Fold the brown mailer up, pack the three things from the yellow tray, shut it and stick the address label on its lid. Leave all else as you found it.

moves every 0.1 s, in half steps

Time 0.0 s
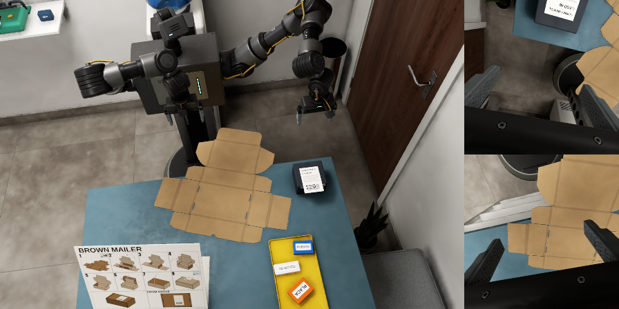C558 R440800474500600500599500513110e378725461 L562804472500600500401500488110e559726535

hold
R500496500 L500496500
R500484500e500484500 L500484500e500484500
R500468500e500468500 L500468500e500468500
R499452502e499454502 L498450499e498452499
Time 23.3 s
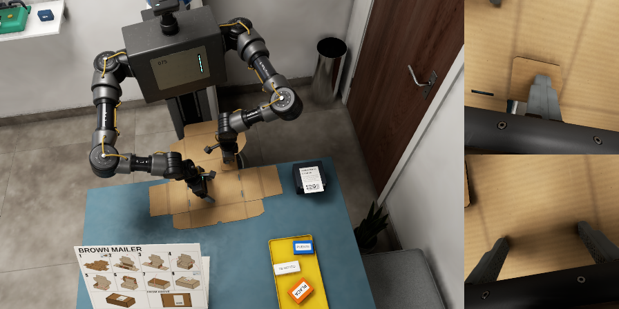C558 R457870435538592507517500401096e374784421 L472868468491600499484500599000e534772468

hold
L494488494
L487472489
L471456478e473460485
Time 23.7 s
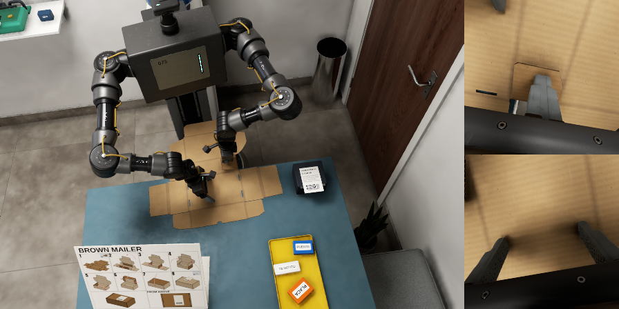C558 R457870435537592507517500401096e374784421 L471864467491600499484500599000e533770468

R496516499 L461456463501500504540e473458485
R496492499 L467478439500500515540
R489466501499500502460 L483502419497500522540
R457456510500500500460 L497516409496500526540
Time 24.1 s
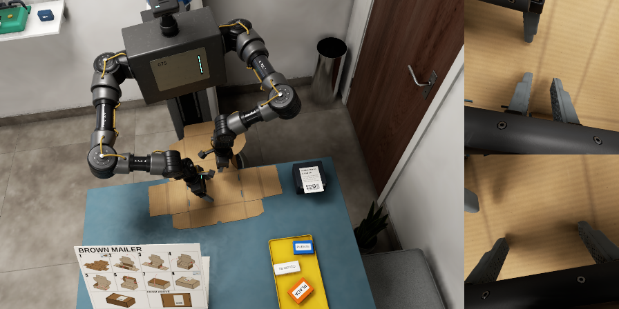C558 R455866435537593507517500401095e373783421 L465861454481598498484499599033e532767467

R415464524500500500460 L499520410495500528540
R385478531500500500460 L496520411494500527540
R377482533501500498460 L496520413494500527540
R381486532502500494460e373492523 L498522441495500517527
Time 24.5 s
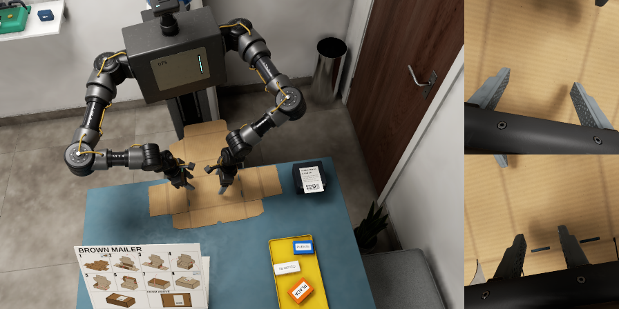C558 R434861440538592506517500401038e354779421 L465865438464593495484499599091e538774471

R384490537503500490460e358498537 L502526473
R390496543503500482470e339512559 L501528496
R390502549504498474500e324524585 L499528502
R390504551506498468500 L497526501
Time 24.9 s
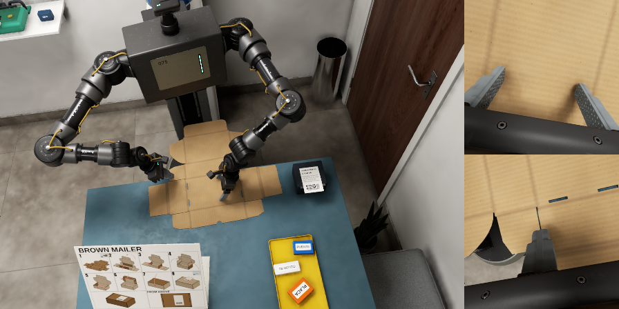C558 R413860449550586508517500402000e324781432 L465869436463593494484500599096e538778471

R400508546506500468500 L497524501
R437534535505500477500 L499524502
R476562518502500486500
R503580505503500490500
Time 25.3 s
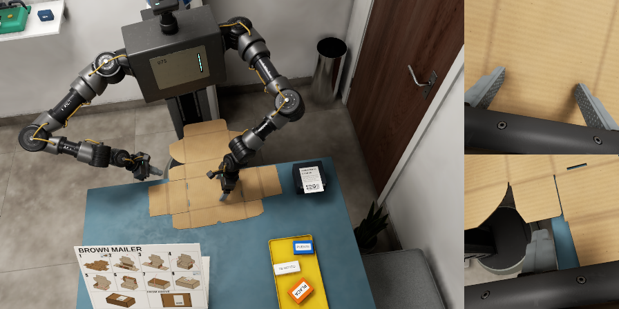C558 R402868455561578510517499401000e303786449 L465870436463593494484500599096e537779471

R508578502502500492500
R503552503
hold
hold
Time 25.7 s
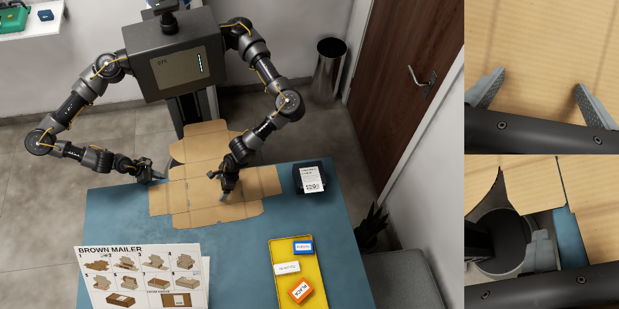C558 R402876456563577511517500401000e304792450 L465870436463593494484500599096e538779471

R501500496
hold
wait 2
R502502494
hold
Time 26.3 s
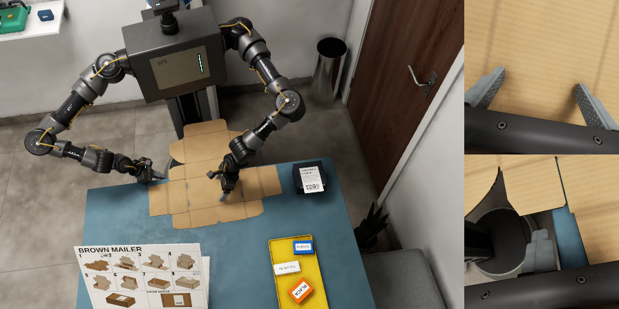C558 R402876456563577511517500401000e304792450 L465870436463593494484500599096e538779471

R502500494
hold
hold
hold
R527502502
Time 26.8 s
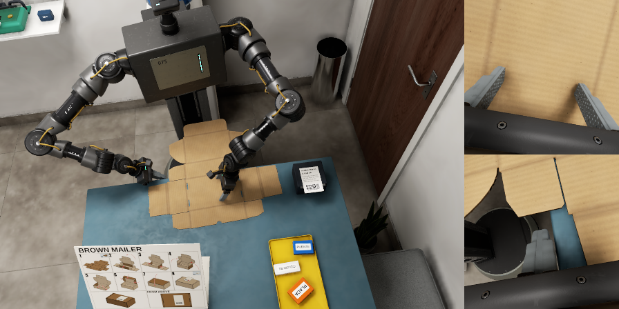C558 R403876455563577511517500401000e304792450 L465870436463593494484500599096e538779471

R551498505e539514468
R547478504
R523456499
R516442501500500506500
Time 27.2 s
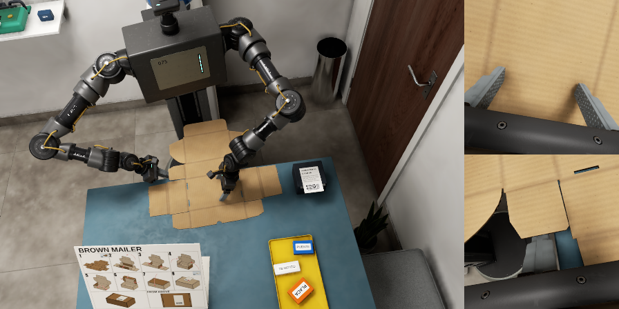C558 R409872456563577511517500401000e309792446 L465870436463593494484500599096e538779471

R528442505498500512500
R544450506497500524500
R553458506496500532500
R557468505494500538500
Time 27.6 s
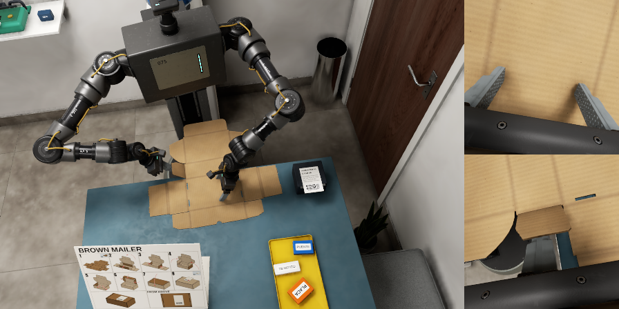C558 R415863458555583510517500401000e322786434 L465870436463593494484500599096e538779471

R558476503494500538500
R558488503493500536500e700434431
R556500503494500534500
R553512504495500530500
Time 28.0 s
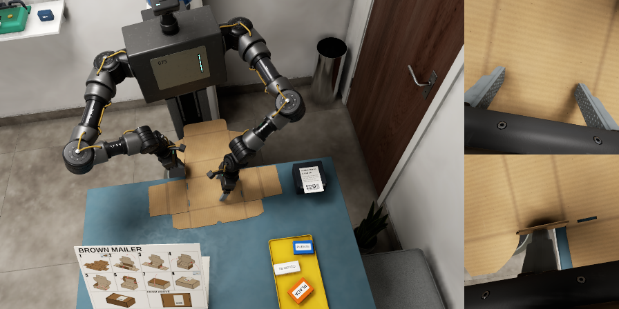C558 R427859460532595506517500401000e358775420 L465870436463593494484500599096e538779471

R549522505495500528500
R542530505497500524500
R537532503495500522500
R531532501497500518500
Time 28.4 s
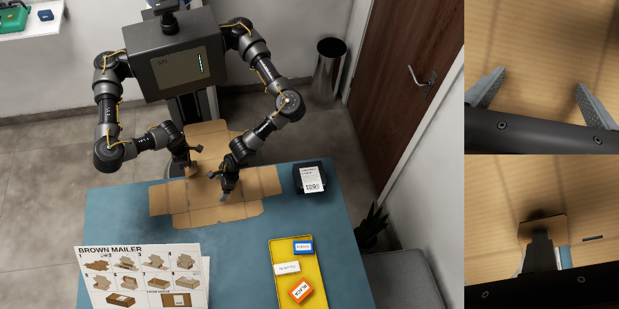C558 R435864461515599503517500401000e383774421 L465870436463593494484500599096e538779471

R525530501498500514500
R515522500500500508500
hold
hold
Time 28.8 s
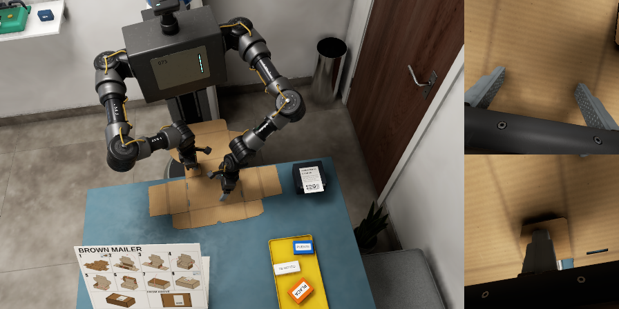C558 R439868462508600502517500401000e392775423 L465870436463593494484500599096e538779471

R501498496
R506486495
R517472493
R535460488501500498500
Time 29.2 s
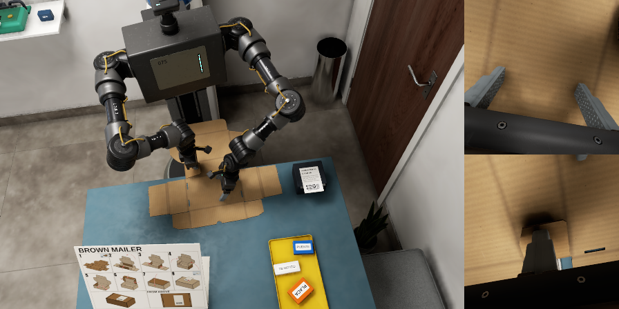C558 R440865461509600502517500401000e392773422 L465870436463593494484500599096e538779471

R545450485501500498540 L499524502
R519436491499500502540 L499528502
R479428502500500508540e508412502 L499530502
R437444501498500512540e491408501 L499532502
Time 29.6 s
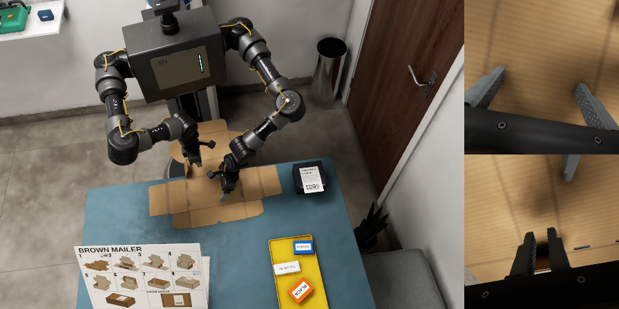C558 R443854461507600501517500402025e395762423 L465870436462592494484500599096e538779471

R416472493498500512540e470440497
R421504486499500510540e461488492
R438528485500500506539e465516491
R468550488501500504500
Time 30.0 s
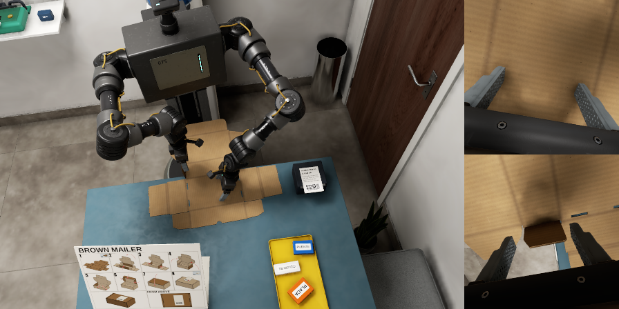C558 R429852460501600499517499402082e389756422 L465870436463593494484500599096e538779471

R488566492
R500574492
R500570492
R500546494
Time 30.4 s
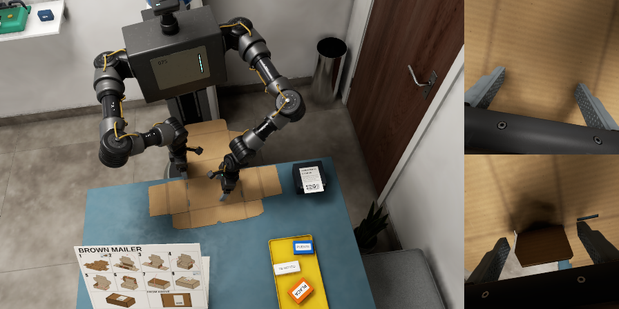C558 R427865459500600500517500401093e389767421 L465870436462592494484500599096e538779471

R499520496
hold
hold
hold
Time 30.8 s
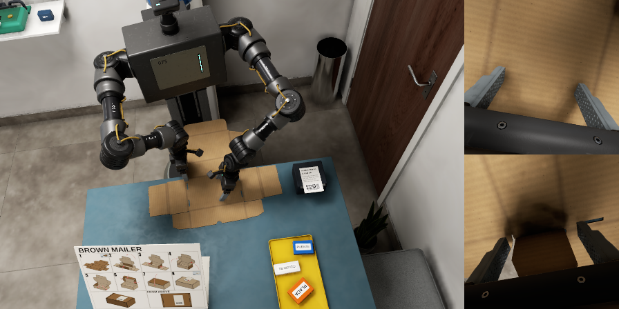C558 R427867459500600500517500401093e389770421 L465870436463593494484500599096e538779471

R502498486
R502492480
R503484478
R502476480500500500494
